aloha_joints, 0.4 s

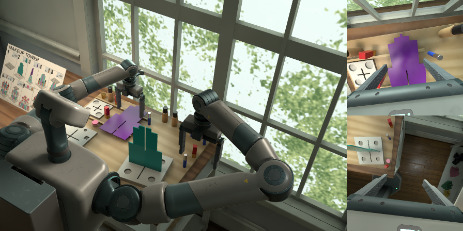R joints 122 60 -96 128 -64 97 -111, 431 -295 325, 0 0 -100, 0 -100 0, 128. L joints 72 24 -61 59 65 -99 29, 770 254 70, 0 0 -100, 0 -100 0, 128. Torso joints 646. Base. Camera -521 -687 1372, 68 36 -64, 50 -86 5
[1.257, 0.423, -1.065, 1.033, 1.126, -1.723, 0.499, 1.00, 2.137, 1.042, -1.682, 2.226, -1.115, 1.695, -1.944, 1.00, 0.646, 0.000, 0.000, 0.000]

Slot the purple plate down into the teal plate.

[1.231, 0.412, -1.070, 1.005, 1.110, -1.685, 0.484, 1.00, 2.137, 1.041, -1.682, 2.226, -1.115, 1.695, -1.944, 1.00, 0.646, 0.000, 0.000, 0.000]
